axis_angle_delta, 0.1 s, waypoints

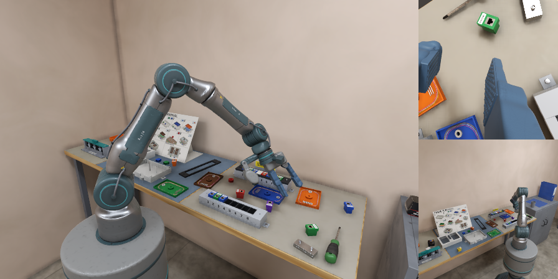R 309 -553 123, -16 -55 -82, -53 75 -40, 52. Base. Camera -509 -547 597, 89 33 -32, 35 -94 0

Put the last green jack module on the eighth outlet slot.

position: -6.1 -7.6 -1.8; rotation: 0.71 0.55 -0.45 25.0
